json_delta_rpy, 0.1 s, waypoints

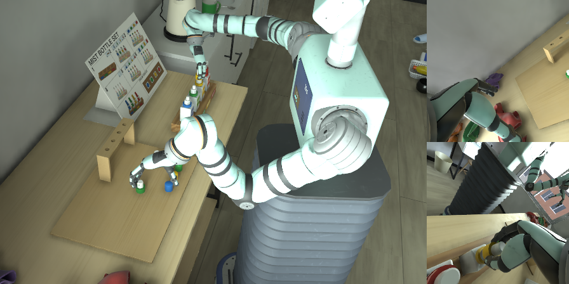R 337 -516 949, 0 0 -100, -19 98 0, 23, tips 13 20 104, 21 56 105, 5 56 105. L 454 214 1104, 0 0 -100, -100 0 0, 81, tips 13 10 103, 18 -89 104, 3 -89 105. Base. Camera 390 990 1926, -7 -75 -66, -100 2 7

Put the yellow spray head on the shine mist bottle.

{"right": {"position": {"x": 0.6, "y": 0.1, "z": -7.8}, "grip": 0.11, "thumb": {"thumb_x": 1.6, "thumb_y": 15.2, "thumb_z": -3.7}, "index": {"index_x": -1.4, "index_y": -7.9, "index_z": -2.2}, "middle": {"middle_x": -0.2, "middle_y": -8.0, "middle_z": -2.7}}, "left": {"position": {"x": 0.0, "y": -0.1, "z": 0.0}, "rotation": {"roll": -0.1, "pitch": 0.0, "yaw": 0.0}}, "base": {"forward": -0.3, "left": -0.8, "turn_left": 0.0}}
